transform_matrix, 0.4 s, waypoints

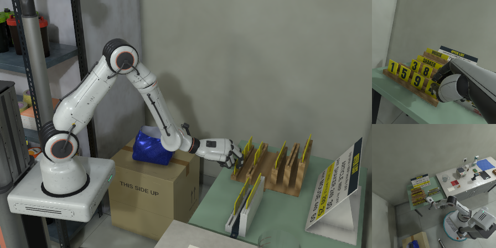R 641 342 910, 45 31 -84, 89 -6 45, 0, tips 27 81 167, 30 100 179, 5 90 182, -14 54 84, -30 54 77. Base. Camera 678 -1061 1849, -15 87 -48, 99 17 1
matrix: -0.090 0.889 0.449 0.641 0.950 -0.060 0.308 0.342 0.301 0.454 -0.839 0.910; gripper: 0.000; thumb: 0.027 0.081 0.167; index: 0.030 0.100 0.179; middle: 0.005 0.090 0.182; ring: -0.014 0.054 0.084; little: -0.030 0.054 0.077
base: 0.000 0.000 0.000

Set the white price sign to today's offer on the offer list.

matrix: -0.089 0.890 0.447 0.641 0.950 -0.059 0.308 0.341 0.300 0.452 -0.840 0.952; thumb: 0.026 0.083 0.165; index: 0.030 0.094 0.178; middle: 0.005 0.085 0.180; ring: -0.014 0.053 0.084; little: -0.030 0.054 0.078
